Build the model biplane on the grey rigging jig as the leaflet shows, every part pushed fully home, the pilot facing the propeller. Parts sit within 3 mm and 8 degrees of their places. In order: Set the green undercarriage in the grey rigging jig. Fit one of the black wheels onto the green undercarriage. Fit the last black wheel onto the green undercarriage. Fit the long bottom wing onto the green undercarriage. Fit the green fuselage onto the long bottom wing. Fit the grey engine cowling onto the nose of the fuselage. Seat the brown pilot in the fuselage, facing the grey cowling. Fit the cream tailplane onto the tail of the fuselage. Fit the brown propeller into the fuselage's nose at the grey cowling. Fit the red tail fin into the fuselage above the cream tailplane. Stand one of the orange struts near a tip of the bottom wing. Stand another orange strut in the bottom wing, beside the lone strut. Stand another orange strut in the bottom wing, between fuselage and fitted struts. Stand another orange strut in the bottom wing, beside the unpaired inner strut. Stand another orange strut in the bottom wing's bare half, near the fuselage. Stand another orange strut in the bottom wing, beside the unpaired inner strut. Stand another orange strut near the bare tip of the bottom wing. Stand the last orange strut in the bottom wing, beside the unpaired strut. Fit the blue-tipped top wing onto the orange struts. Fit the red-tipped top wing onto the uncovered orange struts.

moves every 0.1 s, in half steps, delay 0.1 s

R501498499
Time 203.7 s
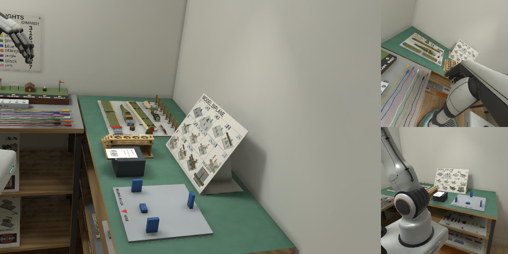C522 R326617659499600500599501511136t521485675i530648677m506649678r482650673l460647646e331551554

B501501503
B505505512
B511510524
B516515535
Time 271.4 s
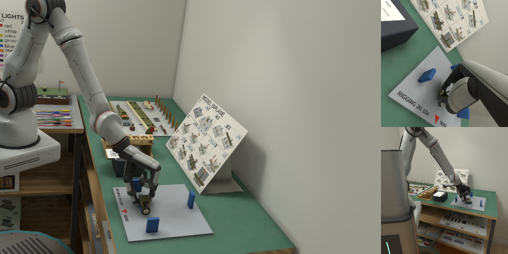C522 R488690539511594467595500532012t522543676i522589678m509564589r485560580l469559573e391548573

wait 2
Rt501511497i502490497
Rt500504499i500497499
Rt500499500i500501500
Rt500499500i500501500
Rt500498500i500501500
Rt500498500i500502500
Rt500495500i500505500m500499502r500499502l500499502
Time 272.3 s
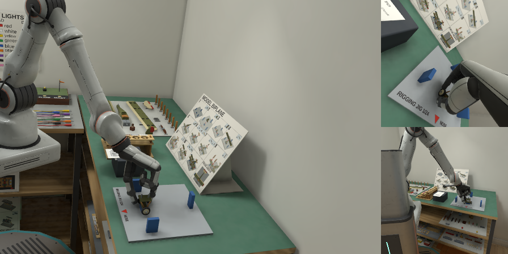C522 R488690539511594467595500532016t522541676i522591678m509564589r485560580l469559573e391548573

Rm500500503r501496504l500500504
Rm500499510r500498508l500498504
Ri500501500m500501510r500499506l502496505
Rm500497507r500500504l501497505
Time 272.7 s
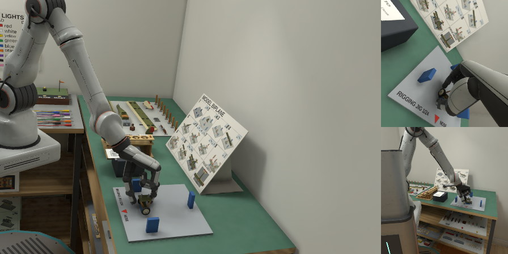C522 R488690539511594467595500532022t522536676i522596678m509562596r486557586l469557577e391548573

Rm500498505r500500503l501499504
Rm500499505r500500503
Rm500501503r500500503l501500503
Rm500501502r500500503
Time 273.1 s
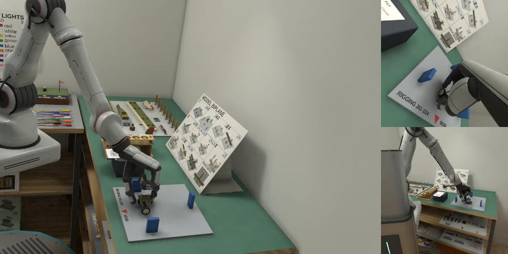C522 R488690539511594467595500532021t522536676i522597678m509561604r486557591l470555582e391548573

R499496501r500500503l500500502
R499488501
R500478500
R500466500
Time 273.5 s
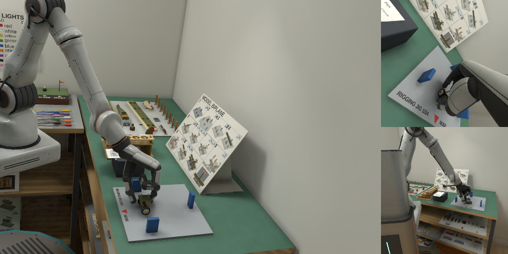C522 R488689539511594467595500532022t522536676i522597678m509561605r486557594l470555584e390548574

R499460499
R497466500
R499474501
R500486503
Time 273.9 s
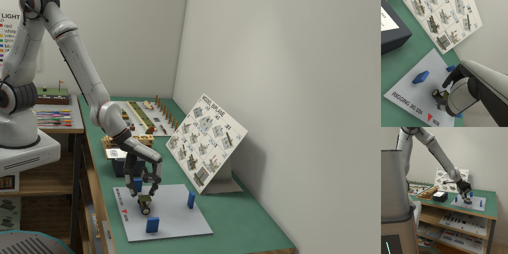C522 R487681539511594467595500532022t522536676i522597678m509561605r486557594l469555584e384546576

hold
hold
hold
hold
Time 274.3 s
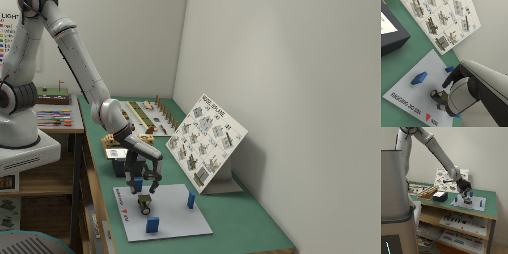C522 R488680539511594467595500532022t522536676i522597678m509561605r486557594l469555584e384546576

hold
Rt499498501i499503501
Rt499487503i498515503
Rt500474503i499533502
Rt500460500i500537499
Rt501468497i501532495
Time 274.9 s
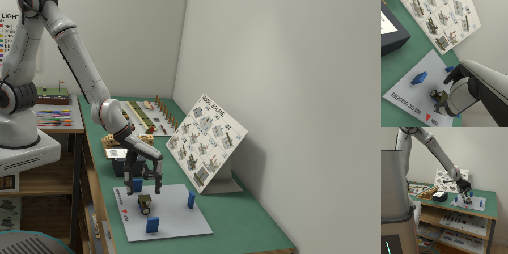C522 R488680539511594467595500532067t521508680i520631680m509561605r486557594l469555584e384546576

Rt500476496i501518496
hold
Rt500494499
hold
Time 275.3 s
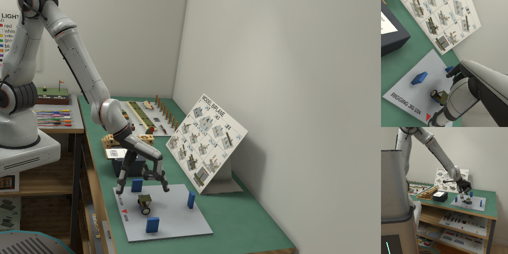C522 R488680539511594467595500532100t521484675i521649676m509561605r486557594l469555584e384546576

hold
hold
R499476501
R499454504t500508502i500491502
R497442517501500501500t500513502i500485502
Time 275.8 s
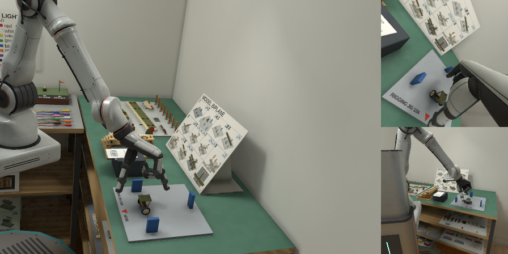C522 R488675540511594467595500532096t521486676i521646677m509561605r486557594l469555584e381545578

R497444531504498504500t500515501i500484501
R494446545506498503500t500511500i500489500
R491464568508496506500t500509500i500489500
R490478592513494507500t500511500i500488500
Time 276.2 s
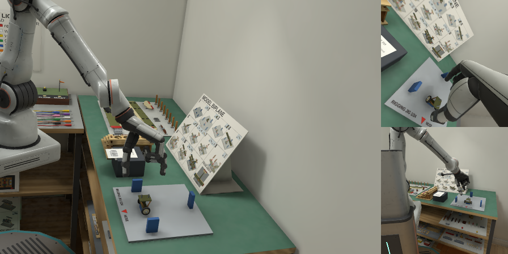C522 R486665550509595472594501534069t521503677i522626678m509561605r486557594l469555584e372543583

R490492600513494507500t500511500i500489500
R489496602513494507500t500509500i500489495
R489498605514494509500t500509499i500488487
R490498603514494509500t500509496i500494491
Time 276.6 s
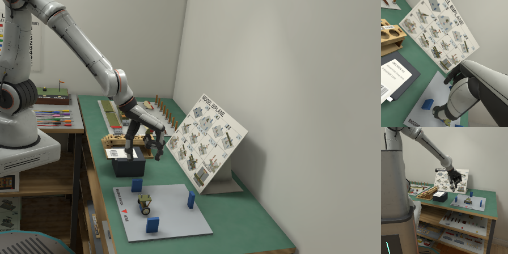C522 R484664572505598480592503538047t521516677i522608672m509561605r486557594l469555584e367542586

R490500603513494507500t500509490i500496491
R489500602511496508500t501509484i501497494
R489498605511496508500t501504499i500498500r500500499
R490498606510496507500t499497505i500500499r499500500
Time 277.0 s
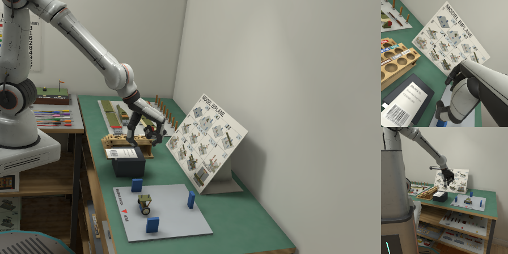C522 R481664595499599487591506541034t523528665i522604663m509561605r486557594l469555584e366542587

R489498605510496507500t499500499i500500498r499500500
R490498603510498507500t499503494i500499500r500500501
R490498606507498507500t500508494i501496501m500500498r501500497l501501498
R489500607507498507500t500510496i501492499m500499495r500500496l501501496
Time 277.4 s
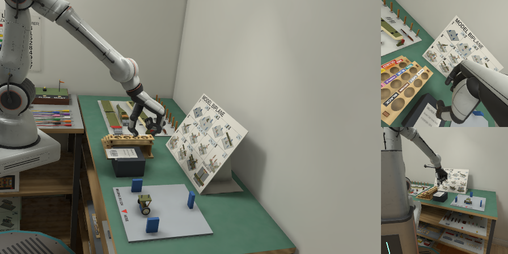C522 R478664618494599491590509543031t522530664i522602663m509561604r486557593l470555584e368542588

R489500605507500507500t501509497i501491497r500500496l501501496
R489498605506500506500m500500495r500500496l501501496
R489498605507500504500t500491500i499508500m500500499r500500499l501500500
R487498606507500504500t500492499i500505498m500501506r500500503l500499502
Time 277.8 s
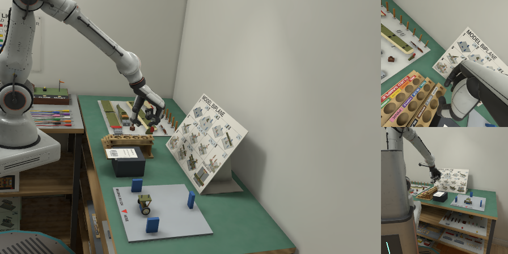C522 R476664641489599494589512544021t522536661i523596661m509561599r486557588l470556579e373543592

R487500603506500503500t501495495i500506497r500500503l499500504
R487500606506500503500t500498498i500503500r500500503l500500503
R489498605r500500503l500500503
R487498603506502500500
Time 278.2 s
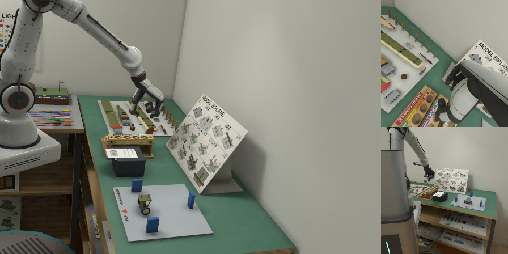C522 R473664664487599496589514543032t523530659i523603660m509562605r486557593l470556584e379544598

R486498602
R486498605506502500500l501500500
R489498602507502499500
R487500600508500497500
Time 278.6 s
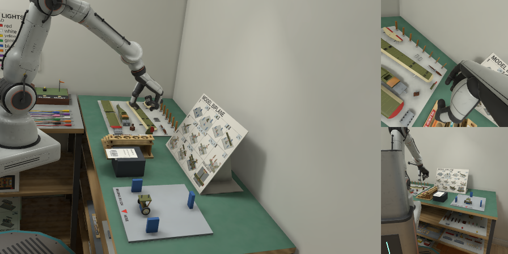C522 R470664687487599498590512542032t522530659i523603660m509562605r486557594l470556585e384547607

R486498599508500497500
R486498599510502496500
R487498600510502496500
R486498599510502496500
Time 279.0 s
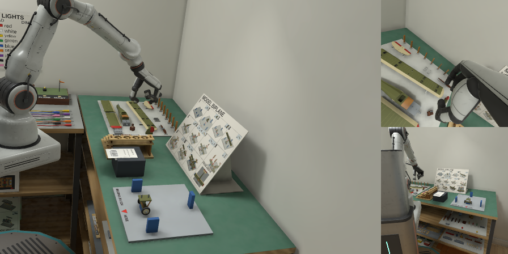C522 R467664710489599504590508542032t522529659i523603660m509562605r486557594l470556585e387551618

R486498599511502494500
R486500599513500493500
R487506595513500493500
R489518585511502494500
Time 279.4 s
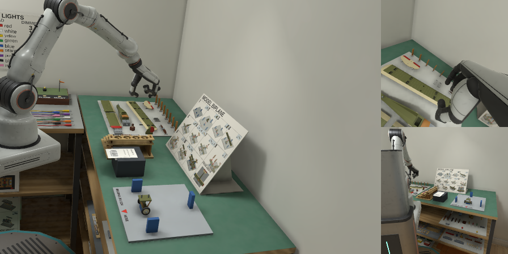C522 R464665732493599510591502541032t522529659i523603660m509562605r486557594l470556585e389557628

R490536569508502494500
R494552551507500496500
R497558528507500496500
R499560513
